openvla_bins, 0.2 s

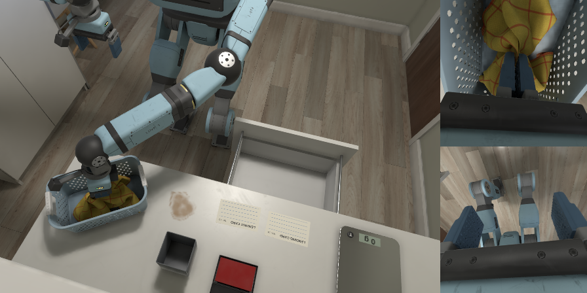R -345 -287 835, -3 51 86, -96 -24 11, 94. L -333 126 818, -18 67 73, -36 -73 58, 3. Camera 1659, 3 -51 -86

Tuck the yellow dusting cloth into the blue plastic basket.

128 128 128 128 128 128 255 128 129 129 128 128 128 1
